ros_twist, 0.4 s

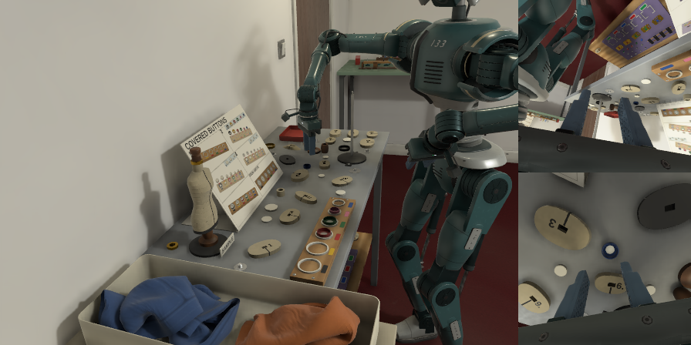R 434 -221 78, 0 0 -100, 10 -100 0, 43. L 253 235 179, -5 -69 -72, 100 -7 -1, 38. Base. Camera 819 1237 661, -12 -91 -40, -98 16 -8

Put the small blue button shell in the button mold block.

right_twist: {linear: {x: 0.014, y: -0.022, z: -0.045}, angular: {x: 0.00, y: 0.01, z: 0.04}}
right_gripper: {position: 0.043}
left_twist: {linear: {x: 0.000, y: 0.000, z: 0.000}, angular: {x: 0.00, y: 0.00, z: 0.00}}
left_gripper: {position: 0.038}
cmd_vel: {linear: {x: 0.000, y: 0.000}, angular: {z: 0.000}}
